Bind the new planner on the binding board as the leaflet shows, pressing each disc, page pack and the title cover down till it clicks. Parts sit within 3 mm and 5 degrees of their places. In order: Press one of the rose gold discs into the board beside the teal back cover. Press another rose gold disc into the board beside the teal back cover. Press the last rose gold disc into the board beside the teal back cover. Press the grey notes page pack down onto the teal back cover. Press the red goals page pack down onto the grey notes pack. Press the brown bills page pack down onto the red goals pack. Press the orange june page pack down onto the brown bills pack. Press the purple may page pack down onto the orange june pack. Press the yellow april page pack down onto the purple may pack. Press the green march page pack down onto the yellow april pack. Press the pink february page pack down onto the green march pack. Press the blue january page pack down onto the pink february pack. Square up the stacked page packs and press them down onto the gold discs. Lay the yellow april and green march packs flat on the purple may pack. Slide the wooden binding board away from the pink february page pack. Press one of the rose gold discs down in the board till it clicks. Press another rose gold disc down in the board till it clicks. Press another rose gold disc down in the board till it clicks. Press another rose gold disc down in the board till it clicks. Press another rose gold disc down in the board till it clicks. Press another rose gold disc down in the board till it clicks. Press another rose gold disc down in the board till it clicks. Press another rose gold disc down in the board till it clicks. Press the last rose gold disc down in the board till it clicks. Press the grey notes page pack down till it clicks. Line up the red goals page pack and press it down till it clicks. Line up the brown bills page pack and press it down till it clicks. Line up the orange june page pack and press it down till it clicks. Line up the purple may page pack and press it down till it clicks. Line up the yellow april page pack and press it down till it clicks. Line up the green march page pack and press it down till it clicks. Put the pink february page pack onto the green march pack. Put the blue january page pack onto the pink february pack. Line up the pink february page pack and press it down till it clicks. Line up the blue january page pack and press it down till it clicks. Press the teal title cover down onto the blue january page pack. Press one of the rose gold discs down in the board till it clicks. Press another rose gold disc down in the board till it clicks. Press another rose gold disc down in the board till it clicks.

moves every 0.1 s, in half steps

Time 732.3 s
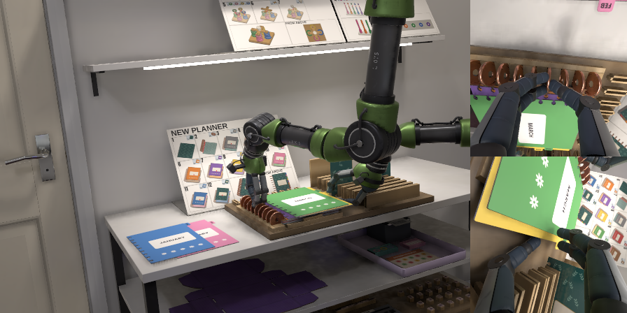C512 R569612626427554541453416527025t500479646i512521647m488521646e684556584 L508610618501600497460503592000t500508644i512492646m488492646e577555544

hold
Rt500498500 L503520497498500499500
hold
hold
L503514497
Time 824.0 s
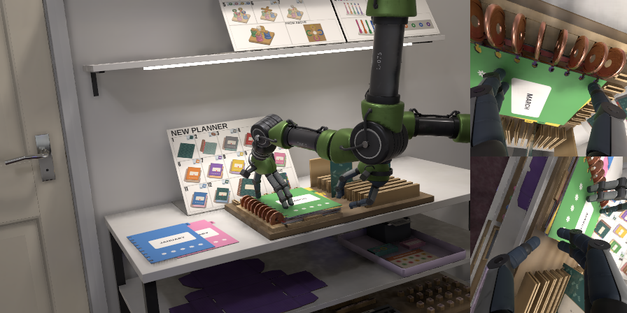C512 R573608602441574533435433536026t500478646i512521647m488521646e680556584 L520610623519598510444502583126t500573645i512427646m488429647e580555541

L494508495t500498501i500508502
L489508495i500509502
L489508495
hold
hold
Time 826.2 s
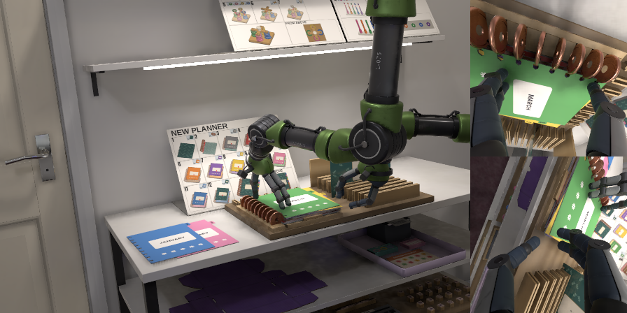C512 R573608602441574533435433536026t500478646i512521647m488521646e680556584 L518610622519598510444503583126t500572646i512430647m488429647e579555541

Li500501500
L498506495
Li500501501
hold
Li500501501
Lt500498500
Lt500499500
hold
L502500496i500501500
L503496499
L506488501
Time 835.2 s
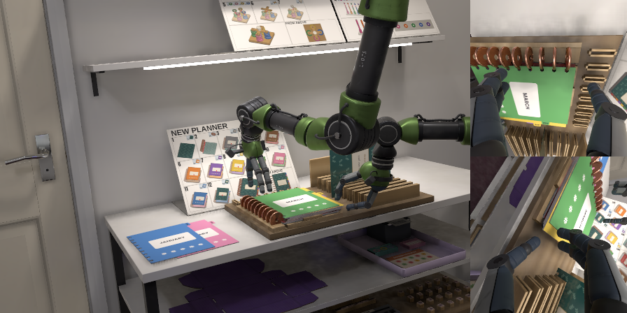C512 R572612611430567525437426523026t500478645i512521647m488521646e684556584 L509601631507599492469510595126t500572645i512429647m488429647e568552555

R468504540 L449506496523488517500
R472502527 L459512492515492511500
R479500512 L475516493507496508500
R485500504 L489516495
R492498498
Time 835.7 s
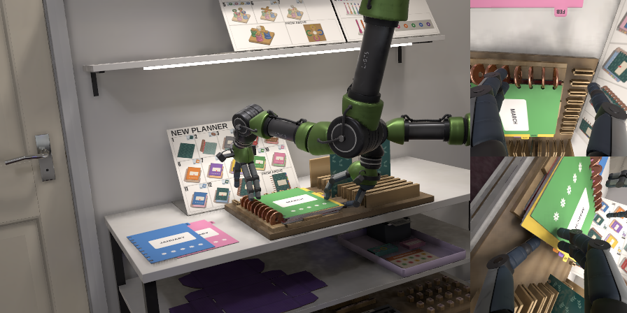C512 R565613617430567523436426521026t500478645i512521647m488521646e677556586 L500604630499600503463497593126t500573645i512429647m488429647e569553552

hold
R501498498
hold
hold
R499500497
R495500496
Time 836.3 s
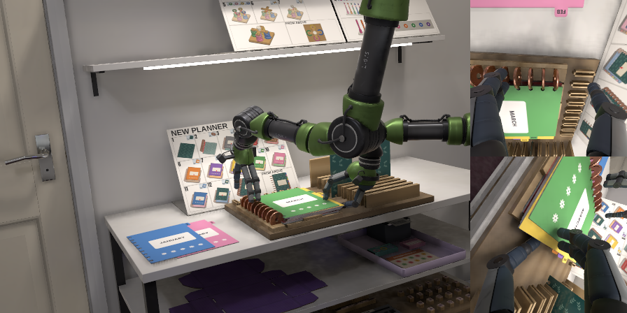C512 R565613617430567524436426521026t500478645i512521647m488521646e676555586 L500605630499600503463497593126t500573645i512429647m488429647e569553551

R494498495
hold
R499496497
R499494497
R498492499
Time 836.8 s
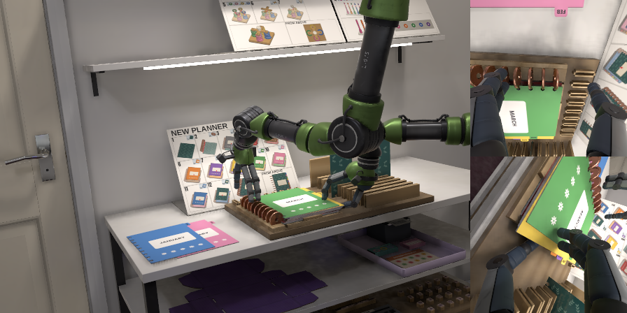C512 R564613616430567524436426521027t500477645i512521647m488521646e676555586 L500604630499600503463497593126t500573645i512429647m488429647e569553551

R500492500
Rt500501500
R501496498
Rt500502500
hold
Rt500503500
L503500499
R503502499t500504499 L503508499
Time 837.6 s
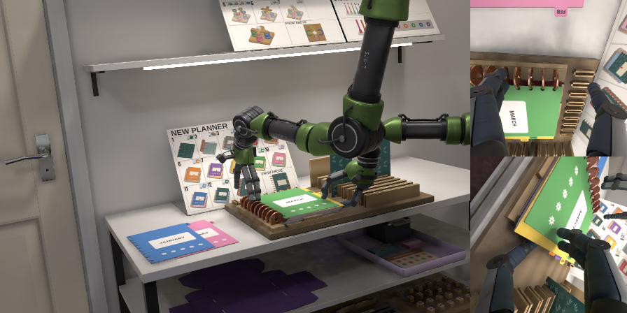C512 R564612616430567524436426521028t500476646i512521647m488521646e675555586 L500605630499600503463497593126t500573645i512429647m488429647e569553551

R503504499 L503518499
R504506500t500504499 L503526499
R508504502 L503528499
R514502509t500503499 L503524499
R518498517 L503518499
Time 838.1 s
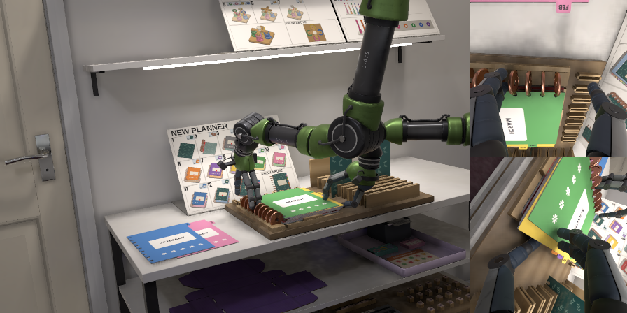C512 R565613617430567524436426521024t500480645i512521647m488521646e676555586 L501610630499600503463497593126t500573645i512429647m488429647e569553551

R517492525t500501500 L506512501
R511488529t500498500 L512506503
R501486527 L515500505
R493488521 L517498506
R488490512
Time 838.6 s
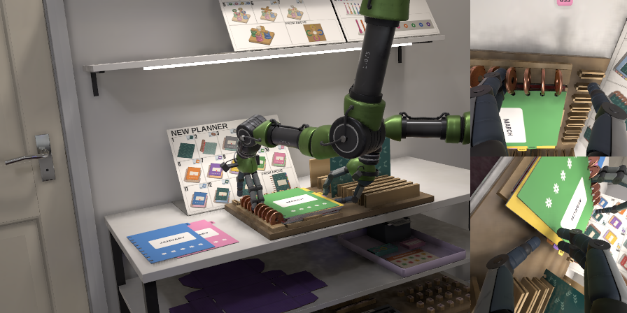C512 R566611623430567523436426521026t500478645i512521647m488521646e676555587 L503611631499600503463497593126t500573645i512429647m488429647e570553551

R488494503
R490496498
R494498495
R494498495
R494498495
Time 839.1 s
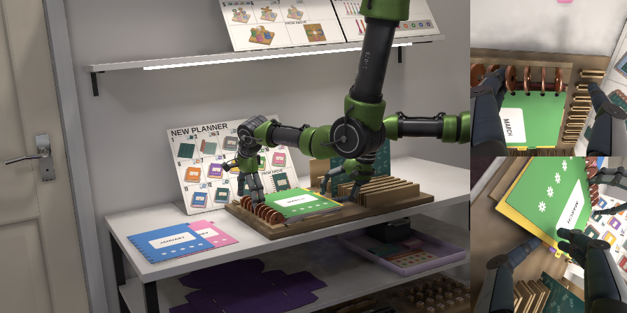C512 R563611622430567524436426521026t500478645i512521647m488521646e674555587 L503611631499600503463497593126t500573645i512429647m488429647e570553551

R492498494t500500501
R492498494
R494498495
R493500497
hold
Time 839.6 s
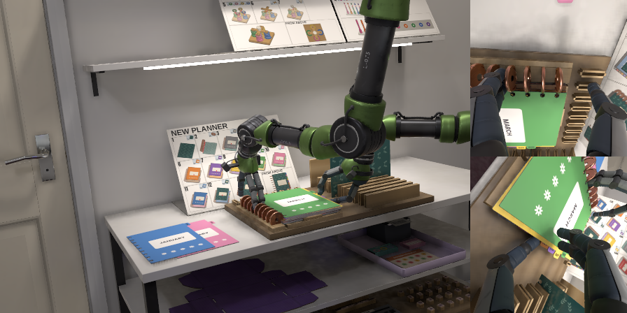C512 R562611622430567524436426521027t500477646i512521647m488521646e673555588 L503611631499600503463497593126t500573645i512429647m488429647e570553551

hold
Rt500502499
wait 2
R506498501
R515498505 L503496499
R523496508t500502500
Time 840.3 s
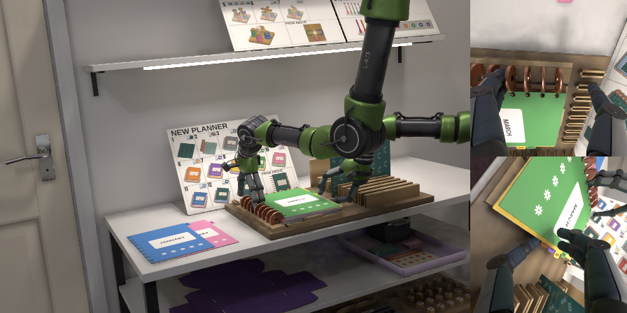C512 R562610622430567524436426521027t500478645i512521647m488521646e673555588 L503611631499600503463497593126t500573645i512429647m488429647e570553551

R526494510 L503496499
R523482508t500499500
R517472506t500499500
R499466506
R481468507
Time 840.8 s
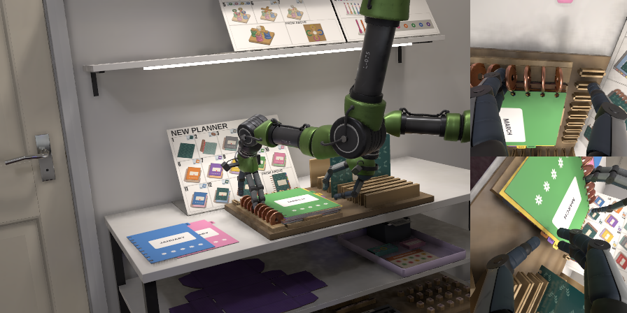C512 R566607624430567523436426521026t500478645i512521647m488521646e676555587 L503611631499600503463497593126t500573645i512429647m488429647e570553551

R456476509
R440486510
R431492510
R433498511
R451504506
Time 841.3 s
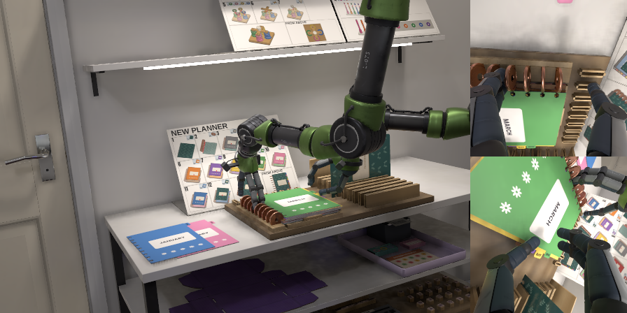C512 R554604626430567524436426521026t500478645i512521647m488521646e664554590 L503611632499600503463497593126t500573645i512429647m488429647e570553551

R471510502
R489512499 L503500499
R498512499 L503504499
R500510500 L503508499502500501500
R500508500501500503500 L503510499504500502500
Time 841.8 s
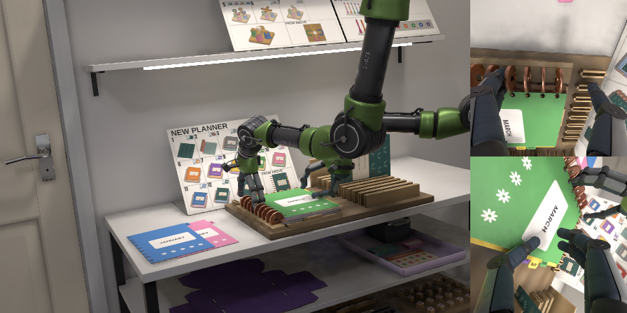C512 R550606627430567524436426521026t500478645i512521647m488521646e660552592 L503612632499600503463497593126t500573645i512429647m488428647e570553551

R500510500 L503512497
R500512500 L503516497504500502500
Rt500497501 L504516495504500502500
Lm500502501
Rt500494502
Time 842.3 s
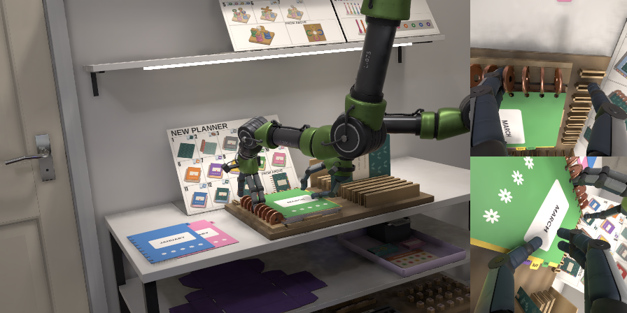C512 R550607627429566524437425521023t500482644i512521647m488521646e660552592 L503612632498600504463496593126t500573645i512428647m488427646e570553551

Lm500503501
Rt500493502 Lm500503502
Rt500492503 Lm500504502
Rt500491503
Rt500490503
Lm500504502
Rt500490503 L504512495m500505502
R500502500t500489503 L503508497504500502500
R501500498 L503504497
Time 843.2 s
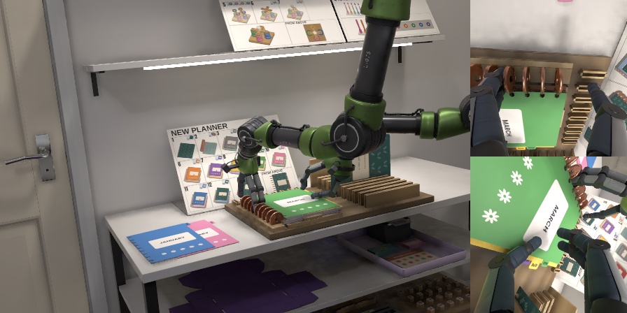C512 R550607627429566524437425521024t500480645i512521647m488521646e660552592 L503612632499600503463497593126t500573645i512428647m488428646e570553551

R503498499t500489502 L503500497502500501500m500505502
R503496497 L503496499
R505492498t500490502 L503492499502500501500
R507488499 L503490499
R512486499t500494501 L503490499
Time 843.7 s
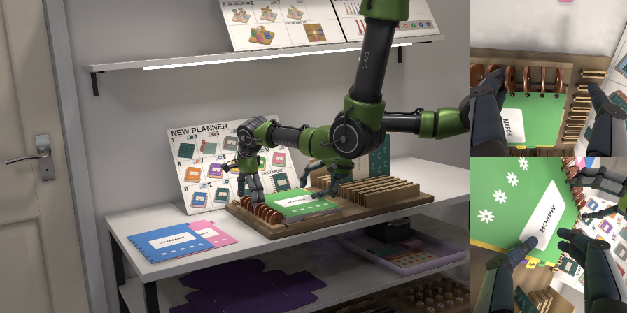C512 R550605627429566524437425521031t500473647i512521647m488521646e661553591 L503612631499600503463497593126t500573645i512428647m488431648e570553551

R514486502
R513488501t500500499 Lm500501500
Rt500506498
Rt500507498 Lm500500499
Rt500506499 Lm500499499
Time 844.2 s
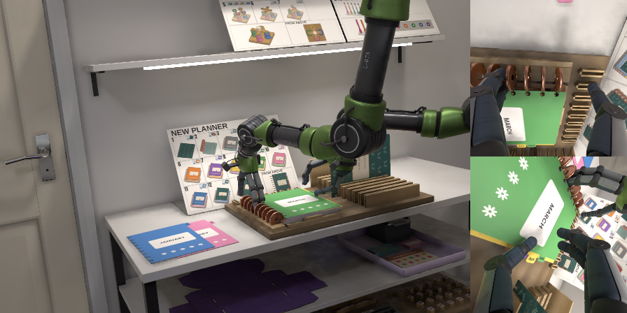C512 R551603627429566524437425521030t500474646i512521647m488521646e662553591 L503611631499600504463496593126t500573645i512428647m488431647e570553551

hold
R505498498t500502500 Lm500499500
R522498495 Lm500499500
R545498488 Lm500499500
R567500483 Lm500499500
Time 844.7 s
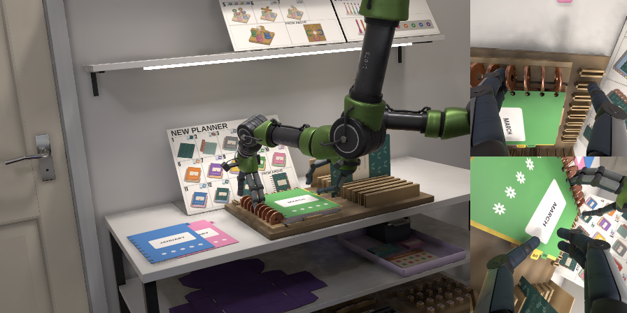C512 R555603626429566524437425521026t500478645i512521647m488521646e665554590 L503611632499600504463496593126t500573645i512428647m488429647e570553551

R577502480
R567514484
R546528490
R522540495
R505544498
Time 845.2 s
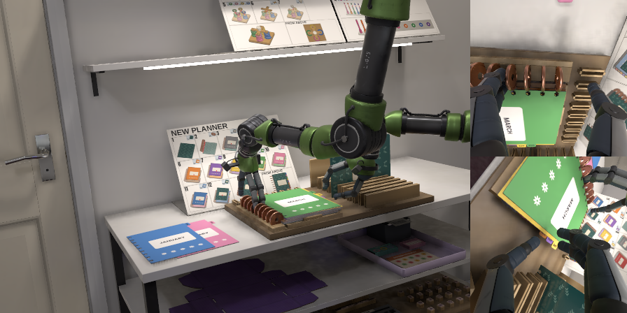C512 R566608624429566524437425521026t500478645i512521647m488521646e676555587 L503611632499600504463496593126t500573645i512428647m488429647e570553551

R494534495
R486522491
R484510491
R486506491
R488500492
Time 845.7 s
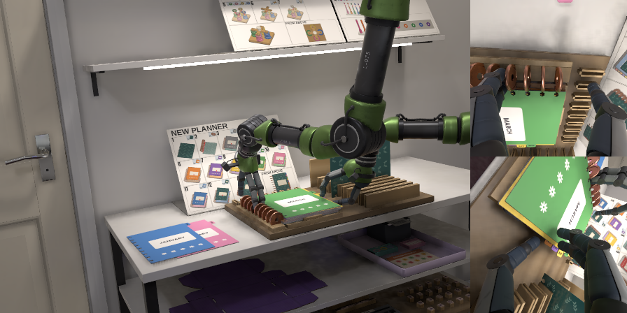C512 R563612622429566524437425521026t500478645i512521647m488521646e674555587 L503611632499600504463496593126t500573645i512428647m488429647e570553551

R490500493
R493498497
R495498497
R498496499
R499494497
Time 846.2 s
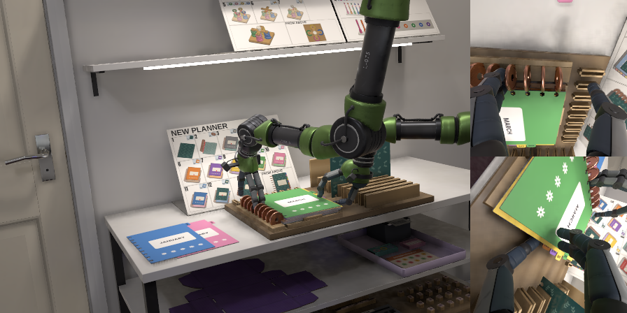C512 R561612622429566524437425521027t500477646i512521647m488521646e673555588 L503611632499600504463496593126t500573645i512428647m488429647e570553551

R501492498
R501492498
hold
Rt500503499
Rt500504499
hold
Rt500505499
hold
R499498497t500505499
R497498497t500506499
R495496496
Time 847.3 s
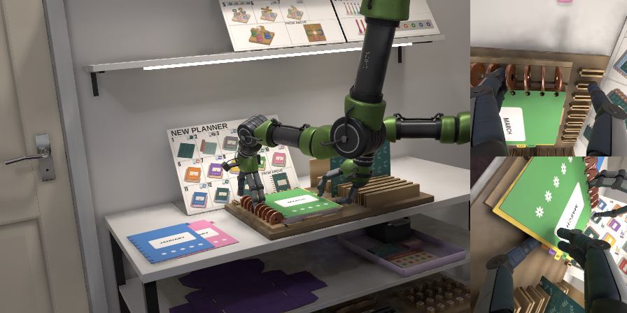C512 R561612622429566524437425521028t500476646i512521647m488521646e673555588 L503611632499600504463496593126t500573645i512428647m488429647e570553551

hold
R497494497500498500500
Rt500506498
hold
hold
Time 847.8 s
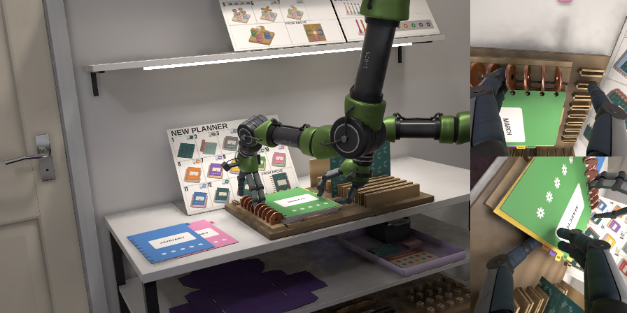C512 R561612621429567523436426520027t500477646i512521647m488521646e672555588 L503611632499600503463496593126t500573645i512428647m488429647e570553551

hold
R498498499 L501498498
R500502500 L501496498
R504504502t500506499
R510504502
R516500508t500505499
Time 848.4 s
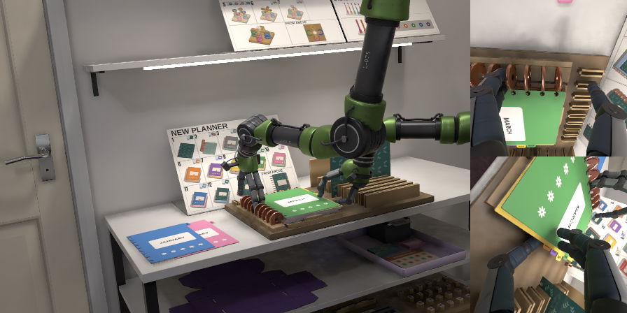C512 R562612622429567523436426520025t500479645i512521647m488521646e673555588 L503611632499600504463496593126t500573645i512428647m488429647e570553551

R522496515
R523492522t500502499
R519492526t500497500
R506488529t500496501
R496488529t500496501
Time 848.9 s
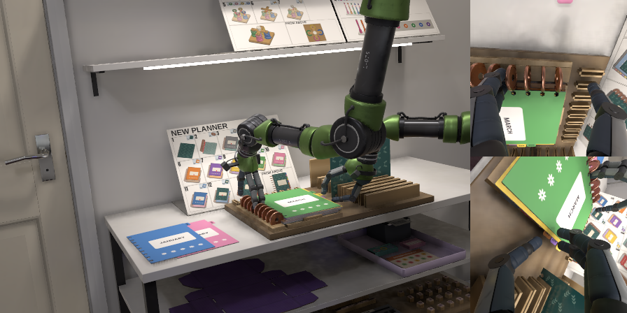C512 R565611626429567523437425520024t500480645i512521647m488521646e675555588 L503611631499600504463496593126t500573645i512428647m488429647e570553551

R486488520
R484492510500502500500
R487496500
R491500496
R493500497
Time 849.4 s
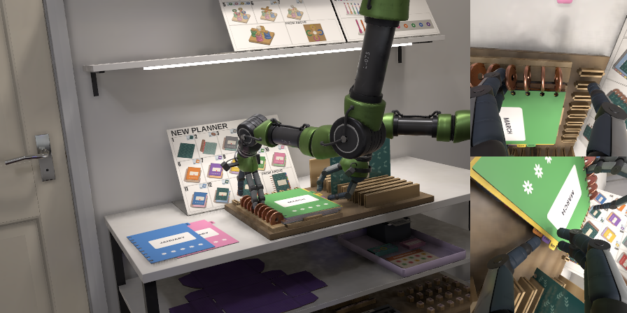C512 R562610629429567524437426521026t500478645i512521647m488521646e671555589 L503611632499600504463496593126t500573645i512428647m488429647e570553551

R493498497
R493498497
R494498495
R494498495
R494498495
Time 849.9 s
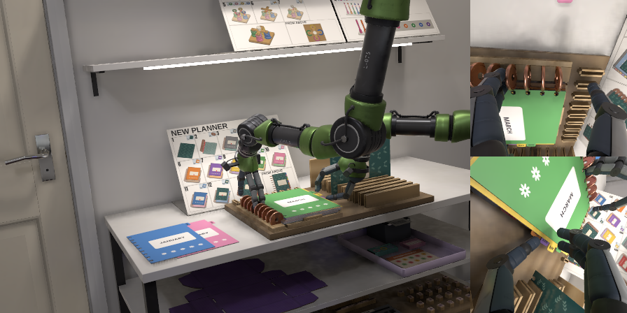C512 R561610628429567524437426521026t500478645i512521647m488521646e670555589 L503611632499600504463496593126t500573645i512428647m488429647e570553551

R492500494
R492500494
hold
hold
hold
R504500500t500500501
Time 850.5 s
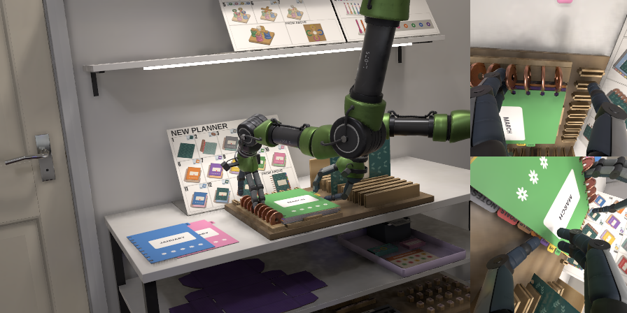C512 R559610628429567524436426521026t500478645i512521647m488521646e669554590 L503611632499600504463496593126t500573645i512428647m488429647e570553551

R508502502 L503496499
R510506502
R509508504
R504508500
R499506497t500500499
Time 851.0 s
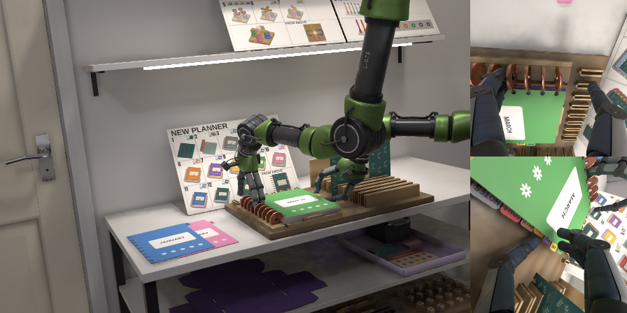C512 R560611628429567524437425521026t500478646i512521647m488521646e670555589 L503610632499600504463496593126t500573645i512428647m488429647e570553551

R494502495
R492500494
R494496495
R495492496
R496490498
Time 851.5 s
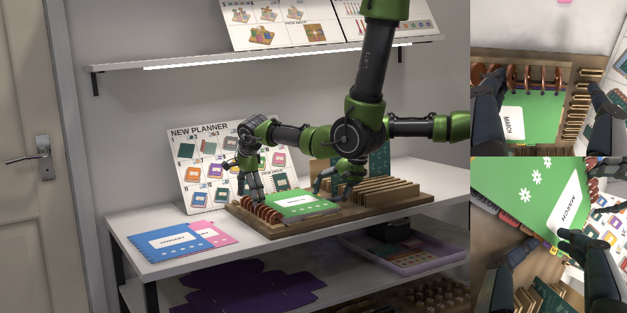C512 R559611627429567524437426521028t500476645i512521647m488521646e669554590 L503610632499600504463496593126t500573645i512428647m488429647e570553551

R498488499
Rt500502500
Rt500503500 L501498498
hold
Rt500504499
hold
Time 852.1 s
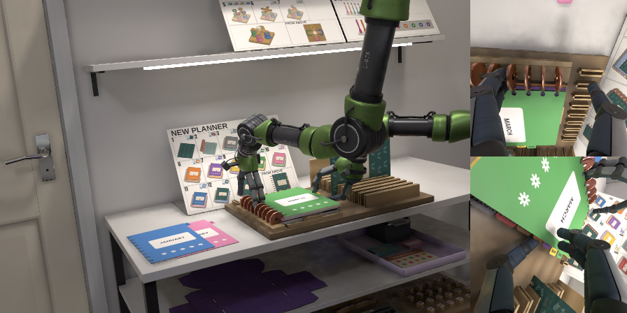C512 R558610627429567524437426521028t500476646i512521647m488521646e668554590 L503610631499600504463496593126t500573645i512428647m488429647e570553551

Rt500504499
Rt500504499
hold
hold
R501500498
R503504499
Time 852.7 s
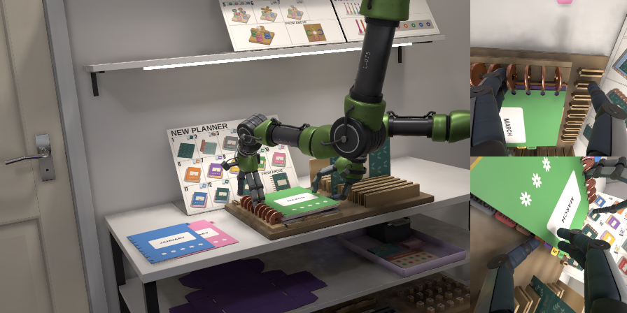C512 R558610627429567524437425521026t500478645i512521647m488521646e668554590 L503610631499600504463496593126t500573645i512428647m488429647e570553551

R503506499
R504506500
R508506502
R510502502
R510502502t500501500
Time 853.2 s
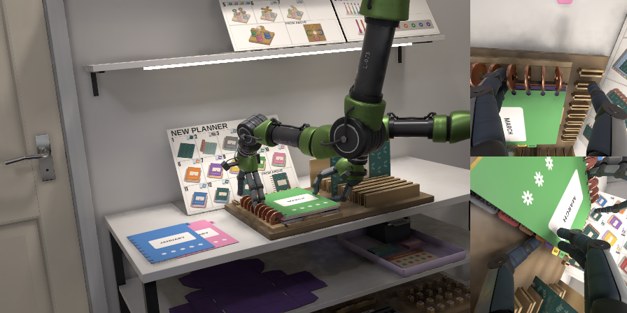C512 R559612628429567524437425521025t500479645i512521647m488521646e669554590 L503610631499600504463496593126t500573645i512428647m488429647e570553551

R506498501
hold
Rt500499500
Rt500498500
hold
R506498501
R512498503
R519498507
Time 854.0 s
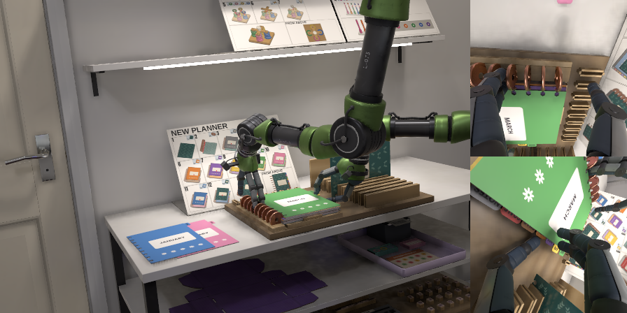C512 R560612628429567524437425521026t500478645i512521647m488521646e670555589 L503610631499600504463496593126t500573645i512428647m488429647e570553551

R523494508
R523484508
R517472506
R507460503
R495458497
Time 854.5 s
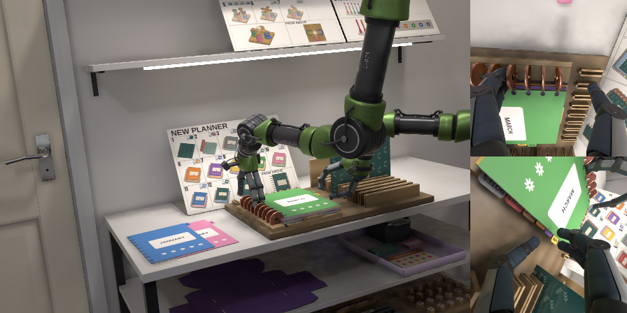C512 R564608630429567524437425521026t500478645i512521647m488521646e672555589 L503610631499600504463496593126t500573645i512428647m488429647e570553551

R472468494
R450480488
R436490486
R437498484
R453504487
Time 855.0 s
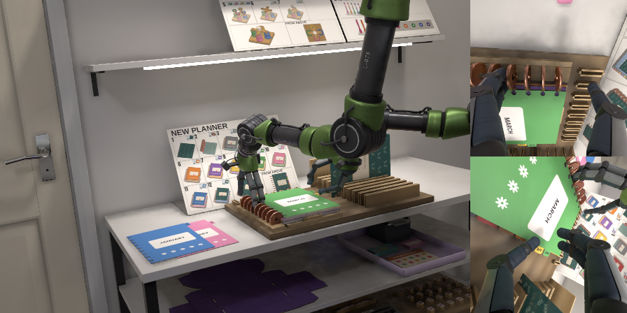C512 R554604628429567524437425521026t500478645i512521647m488521646e664553591 L503610632499600503463496593126t500573645i512428647m488428647e570553551

R473510492
R489512495 L503500499
R499512497 L503504499
R501510498 L503508499
R500508500 L503512499502500501500
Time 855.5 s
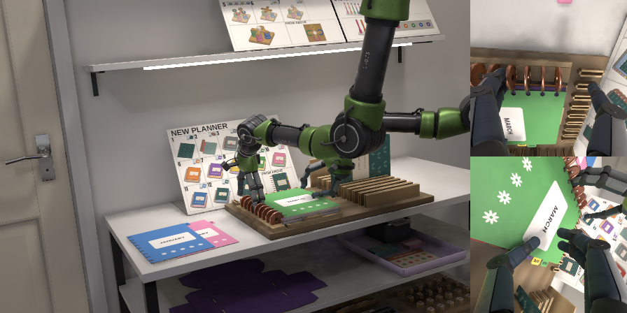C512 R550606627429567524437425521026t500478645i512521647m488521646e661553591 L503611632499600503463497593126t500573645i512428647m488428646e570553551

R500510500 L503516497503500503500m500501500
R497512501501500503500 L504518495505500504500
Rt500497501 L504518495m500503501
hold
Rt500494503 L504518495m500504502
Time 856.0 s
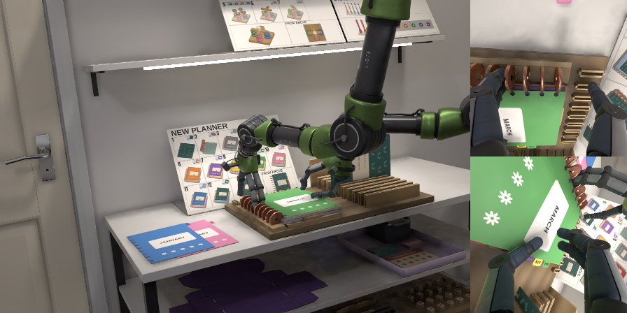C512 R550607627429566524438425520022t500482644i512521647m488521646e661552592 L503611632498600503463497593126t500573645i512428647m488426645e570553552

Rt500492503
Rt500491503 Lm500505503
Rt500490503 Lm500506503
Rt500489503
Rt500488503 L505516494507500503500m500507503
Rt500488503
Rt500487503 Lm500508503
Rt500486503
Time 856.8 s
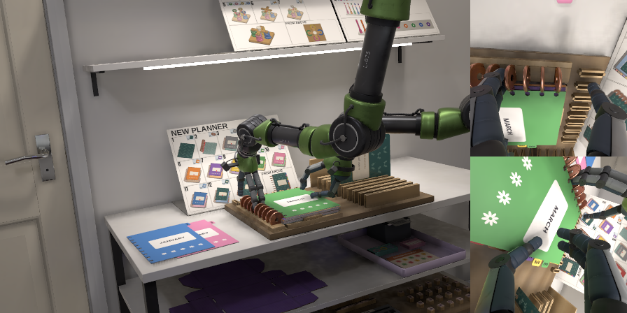C512 R549607627428566524438425520023t500481645i512521647m488521646e660552592 L503611632499600503463497593126t500573645i512428647m488427646e570553552

R503504499 L504512495505500503500m500508503
R503500497499500497500t500486503 L503508497m500508503
R505498498t500486503 L503504497504500502500m500508503
R505498498t500486503 L503500497m500508503
R508494497 L503496497m500509503
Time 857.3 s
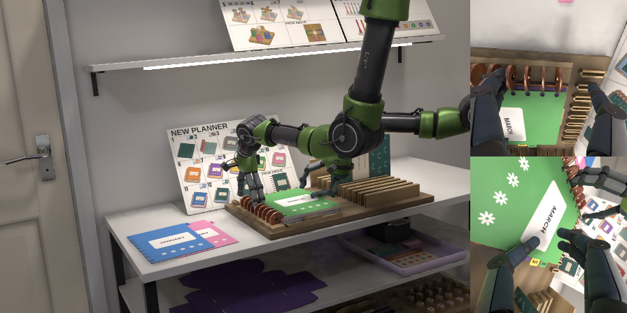C512 R549606627429566524437425521027t500477646i512521647m488521646e660552592 L503611631500600502463498593126t500573645i512428647m488428647e570553552

R510490498 L503494499
R513488500 L500494500503500503500
R514486502t500493501
R512490503t500497500 Lm500504501
R508494502t500501499 Lm500503501
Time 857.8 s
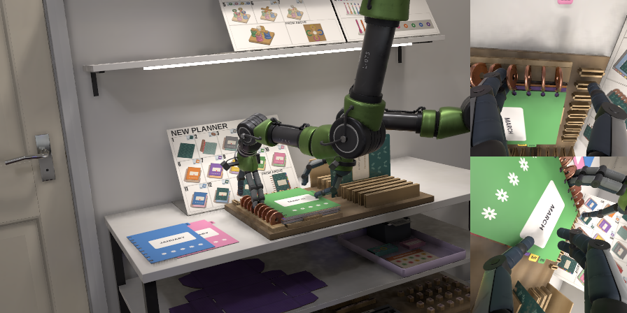C512 R551603627429567524437425521037t500467648i512521647m488521646e662553591 L503610631499600503463497593126t500573645i512428647m488432648e570553551

Rt500507498
Rt500509498 Lm500502501
L503500499
Rt500504499 Lm500501500
R501506503t500502500
